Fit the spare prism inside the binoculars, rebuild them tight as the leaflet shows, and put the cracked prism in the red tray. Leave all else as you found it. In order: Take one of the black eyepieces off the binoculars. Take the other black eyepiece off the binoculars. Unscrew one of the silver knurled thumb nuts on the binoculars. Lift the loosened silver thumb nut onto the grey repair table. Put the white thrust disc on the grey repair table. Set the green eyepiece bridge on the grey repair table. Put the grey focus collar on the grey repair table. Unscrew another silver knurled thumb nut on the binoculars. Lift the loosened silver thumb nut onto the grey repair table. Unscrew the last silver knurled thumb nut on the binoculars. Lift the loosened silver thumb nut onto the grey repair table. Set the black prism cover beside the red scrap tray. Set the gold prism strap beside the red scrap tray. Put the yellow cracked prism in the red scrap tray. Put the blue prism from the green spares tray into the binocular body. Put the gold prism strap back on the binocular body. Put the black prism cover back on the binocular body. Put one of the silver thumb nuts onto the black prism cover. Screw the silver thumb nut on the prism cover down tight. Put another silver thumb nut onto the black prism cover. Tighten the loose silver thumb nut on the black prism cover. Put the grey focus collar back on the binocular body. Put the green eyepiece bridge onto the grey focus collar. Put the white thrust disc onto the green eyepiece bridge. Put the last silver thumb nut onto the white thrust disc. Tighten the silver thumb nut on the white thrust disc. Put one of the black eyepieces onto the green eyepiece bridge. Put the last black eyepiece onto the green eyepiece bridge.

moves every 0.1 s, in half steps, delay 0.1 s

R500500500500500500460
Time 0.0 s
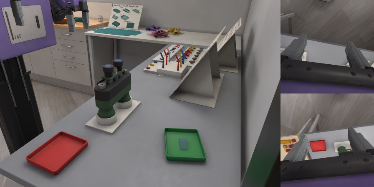C527 R394527409500600500538500593094e326499369 L428542490500600500538500593094e430481574

R507510497500480500460
R522526490500450500463
R537544483500416500500
R552560476500388500500
R560568472500370500500e544542483
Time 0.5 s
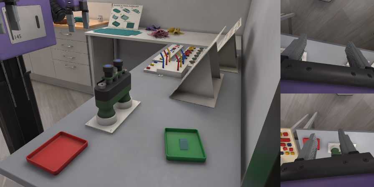C527 R398531408500600500512500599052e328501368 L428542490500600500538500593094e430481574

R562574472500362500500e546546485
R558568474500370500500e542546486
R549560478500388498500
R536542485500418498500
R520524490
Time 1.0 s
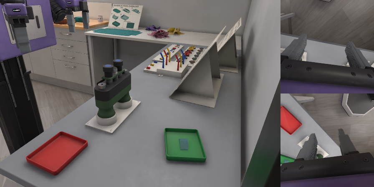C527 R409544403499600500436499576052e336508366 L429542490500600500538500593094e430481574

hold
hold
hold
hold
hold
B504500504
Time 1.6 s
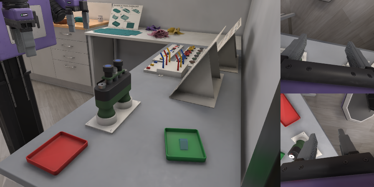C527 R410546402500600500425500566052e337510366 L428542490500600500538500593094e430481574

B515500513
B530501526
R510504500500498502500 B544501538
L514504499 B555502547
B561503552
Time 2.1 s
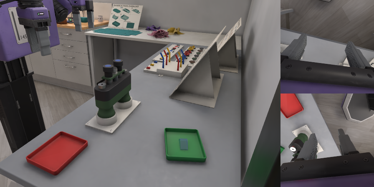C527 R430546403500600500420500560052e366510360 L441542492501600500530500595094e438481577

B562503555
R499498504 B559503550
B553502544
B542502535
B528501523
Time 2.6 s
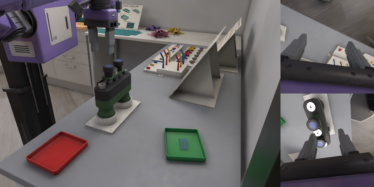C527 R475546413499600500410499544052e417510359 L470542502500600500513500599094e450481584

B512500510
R487496498
R487496496 L487496498
hold
hold
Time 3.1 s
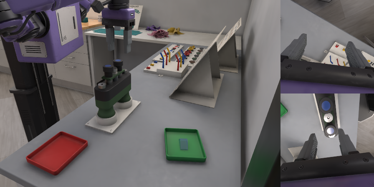C527 R480546414500600500409500542052e421510359 L473542504500600500510500599094e452481585

hold
hold
hold
hold
hold
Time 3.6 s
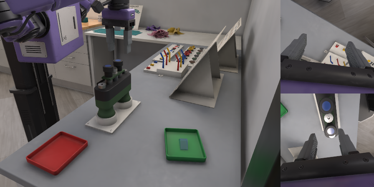C527 R481546415500600500409500542052e421510359 L473542504500600500510500599094e452481585

hold
hold
hold
hold
hold
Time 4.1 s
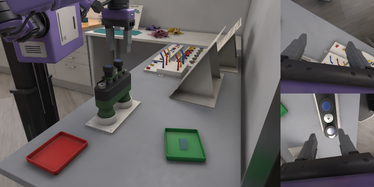C527 R481546415500600500409500542052e421510359 L474542504500600500510500599094e452481585

hold
R499520504
R496538509
R492556512
R492562512
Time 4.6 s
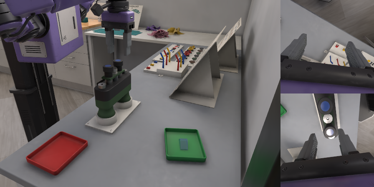C527 R481549415500600500409500542052e421511359 L474542504500600500510500599094e452481585

R494556509
R495546505
R496530503500498500500
hold
hold
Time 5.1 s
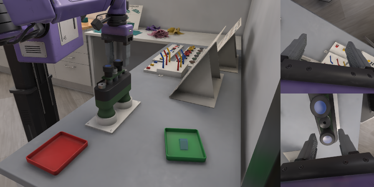C527 R480559417500600500409500541052e421514358 L474542504500600500510500599094e452481585

hold
hold
R500500500500500500478
hold
hold
hold
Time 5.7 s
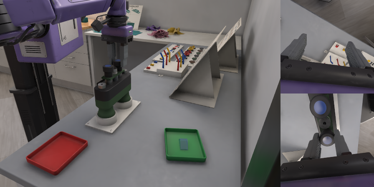C527 R480559417499600500409500541034e421514358 L474542504500600500510500599094e452481585

R500498500
R500494500500500498495
R500486500
R500476500
R500476500500500500500
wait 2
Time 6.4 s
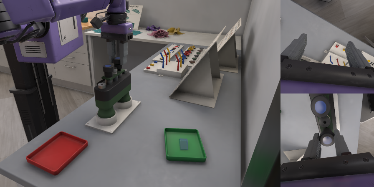C527 R480556417500600500409500541034e421513358 L474542504500600500510500599094e452481585

hold
hold
R500476502
R509456504
R539444511e537474521
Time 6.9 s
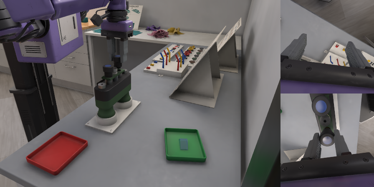C527 R480554417500600500409500541034e421513358 L474542504500600500510500599094e452481585

R575446518e562468535
R609464526e587474550
R630486532e597480561
R637516533e598500563
R630540532
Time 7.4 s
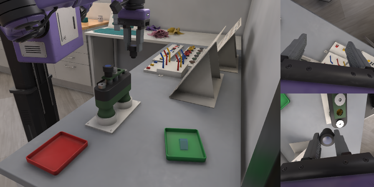C527 R499547421499600500409499541034e436507368 L474542504500600500510500599094e452481585

R609566526
R583588521
R556606514
R534616508e524558508
R517622503e512562498
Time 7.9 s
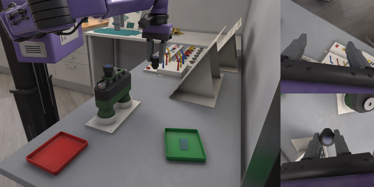C527 R514560425499600500409499541034e447512375 L474542504500600500510500599094e452481585

R506624501e505566493
R502626500
R500624500
R498618500
R498610500
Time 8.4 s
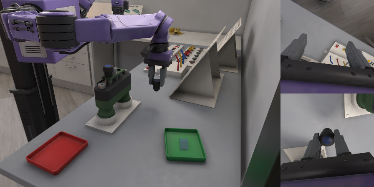C527 R516583425499600500409500541034e449523375 L474542504500600500510500599094e452481585

R498588500e498542498
R498564500
R498538500
hold
hold
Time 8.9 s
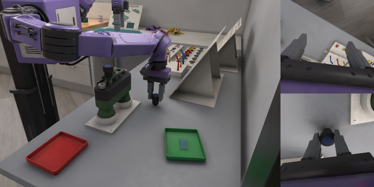C527 R515598425500600500409500541034e449530375 L474542504500600500510500599094e452482585

hold
hold
hold
R500500500500500500518
hold
hold
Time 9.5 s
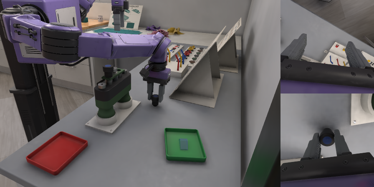C527 R515598425500600500409500541048e449530375 L474542504500600500510500599094e452482585

hold
R500488500
R500468500
R500436500
R500406500e495462495
R500380500
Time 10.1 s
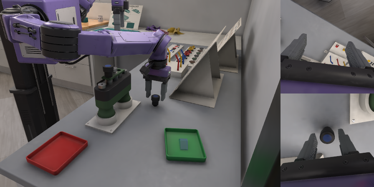C527 R515595425500600500409500541052e449529375 L474542504500600500510500599094e452482585

R500364500
R497358496
R489356494e487436498
R473362485e475442488
R450372473e458450473
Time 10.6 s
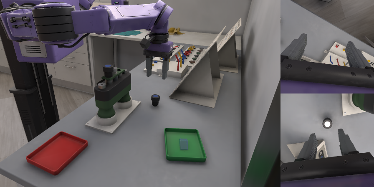C527 R515568425500600500409500541052e447515374 L474542504500600500510500599094e452481585

R425396460
R402424446
R384452437
R375476433
R371490431
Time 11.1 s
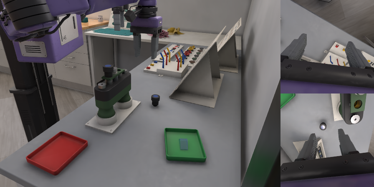C527 R499550416501600500409501541052e432510364 L474542504500600500510500599094e452481585

R369498432
R380512438
R398534446
R425548461
R455554478
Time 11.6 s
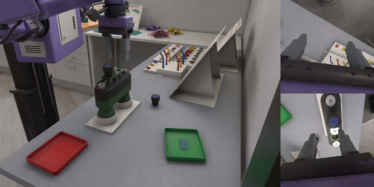C527 R477552404501600500409501541052e410517354 L473542504500600500510500599094e452481585

R480544490
R493528497500500502500
hold
hold
hold
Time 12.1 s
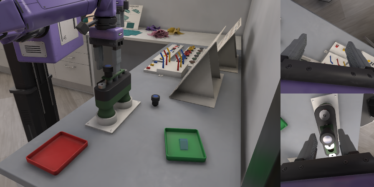C527 R473558402500600500409500541052e407520353 L474542504500600500510500599094e452481585

hold
R500500500500500500478
hold
hold
hold
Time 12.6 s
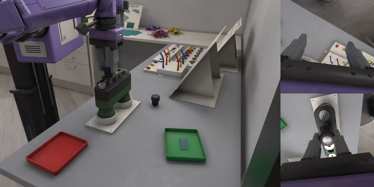C527 R473559402500600500409500541034e407520353 L474542504500600500510500599094e452481585

hold
R500496500500500500495
R500492500
R500482500
R500478500
R500480500
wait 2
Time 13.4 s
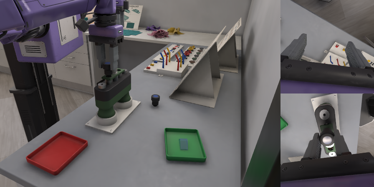C527 R473556402500600500409500541034e407519354 L474542504500600500510500599094e452481585

hold
hold
R507480505
R520466508e528486507
R552462518e558474515
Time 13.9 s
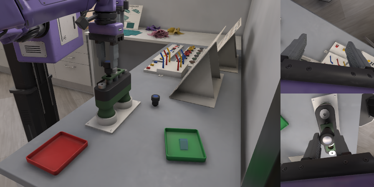C527 R474554402500600500409500541034e407518354 L474542504500600500510500599094e452481585

R585472530e587468526
R614486541e607468536
R629498546e615472547
R631516548e614482553
R627532547e609498556
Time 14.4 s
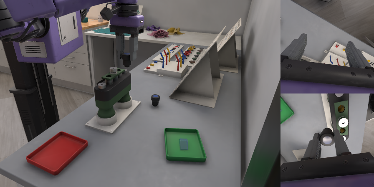C527 R493550409499600500409499541034e427512361 L474542504500600500510500599094e452481585

R610556540e591514550
R590578532
R563596522
R540608515
R522614508
